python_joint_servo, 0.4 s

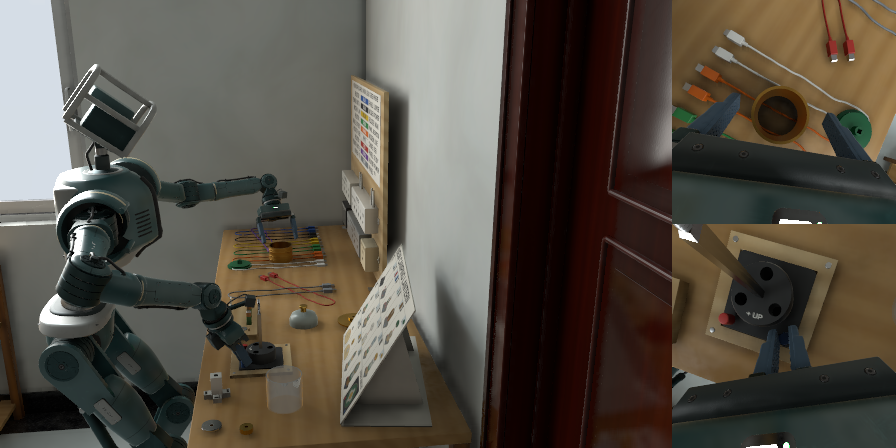R joints 92 85 -120 127 -118 43 22, 381 -309 33, 38 21 -90, 49 -87 1, 14. L joints 49 60 -35 53 99 -92 91, 499 489 83, 17 -54 -83, -95 -30 0, 109. Torso joints 373. Base. Camera 440 -1783 805, 11 95 -29, 99 -12 -1
right.servo_j([1.600, 1.483, -2.091, 2.216, -2.065, 0.755, 0.384])
right.gripper.move(0.014)
left.servo_j([0.854, 1.055, -0.611, 0.922, 1.721, -1.601, 1.591])
left.gripper.move(0.109)
torso.move(0.373)
base.move(0.000, 0.000, 0.000)

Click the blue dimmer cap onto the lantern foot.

right.servo_j([1.579, 1.470, -2.101, 2.199, -2.086, 0.731, 0.395])
right.gripper.move(0.008)
left.servo_j([0.858, 1.052, -0.613, 0.918, 1.717, -1.602, 1.591])
